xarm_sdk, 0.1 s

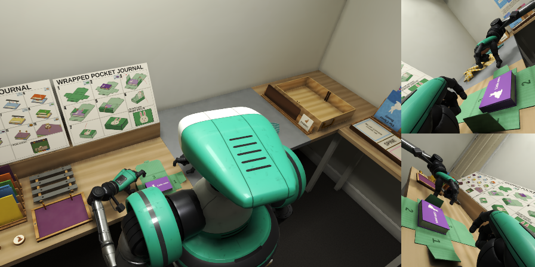R 450 -102 39, 26 53 -81, 38 71 59, 42, tips 15 8 117, 15 86 118, 6 44 74, -10 41 66, -21 39 60. L 457 100 33, 24 -53 -81, -31 75 -58, 42, tips 15 -8 117, 15 -85 118, 6 -44 74, -10 -40 66, -22 -39 60. Base. Camera -315 336 1066, 61 -42 -67, -49 -87 10
right.set_servo_cartesian([449.9, -101.9, 39.0, 143.9, -0.6, 152.5])
right.set_gripper_position(369)
right.move_thumb(14.7, 8.0, 117.5)
right.move_index(15.2, 85.7, 118.2)
right.move_middle(6.1, 43.8, 74.0)
right.move_ring(-9.7, 40.5, 65.9)
right.move_little(-21.5, 39.1, 60.1)
left.set_servo_cartesian([456.7, 100.4, 32.9, -144.3, 0.5, -156.9])
left.set_gripper_position(370)
left.move_thumb(14.7, -7.7, 116.7)
left.move_index(15.3, -85.2, 118.0)
left.move_middle(6.0, -43.9, 74.3)
left.move_ring(-9.9, -40.3, 66.0)
left.move_little(-21.6, -39.3, 59.5)
base.move(0.0, 0.0, 0.0)

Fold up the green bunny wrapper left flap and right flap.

right.set_servo_cartesian([439.6, -95.6, 38.7, 143.9, -0.8, 152.6])
right.move_thumb(15.1, 7.7, 117.1)
right.move_index(15.2, 85.7, 118.6)
right.move_middle(5.9, 43.4, 74.6)
right.move_little(-20.7, 38.7, 59.7)
left.set_servo_cartesian([447.3, 95.0, 29.7, -144.4, 0.3, -157.0])
left.set_gripper_position(375)
left.move_thumb(14.6, -7.6, 116.9)
left.move_middle(6.0, -43.9, 74.4)
left.move_ring(-10.7, -40.2, 65.9)
left.move_little(-21.1, -39.3, 58.9)
base.move(0.0, 0.1, 0.0)
